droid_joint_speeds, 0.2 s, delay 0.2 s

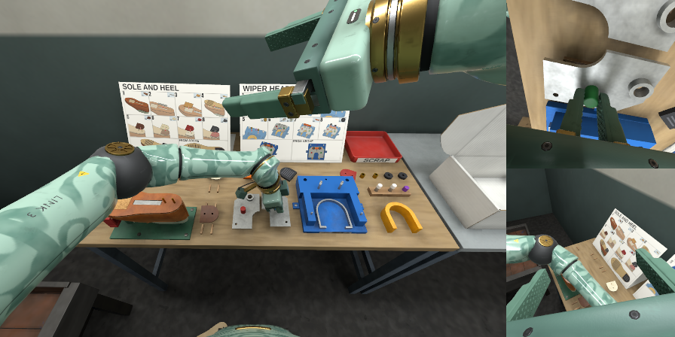R joints 92 41 -54 138 -131 75 8, 373 -6 1317, 48 79 -39, 88 -40 26, 110. L joints 77 1 -107 67 -110 60 -40, 465 -84 854, 1 -31 -95, 100 -2 2, 18. Torso joints 387. Base. Head 0 49. Camera 128 0 1421, 66 0 -75, 0 -100 0

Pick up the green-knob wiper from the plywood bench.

[0.00, 0.00, 0.00, 0.00, 0.00, 0.00, 0.00, 0.00, 0.05, 0.03, 0.01, 0.08, 0.00, 0.03, 0.04, 1.00, 0.000, 0.000, 0.000, 0.00, 0.00, 0.00]
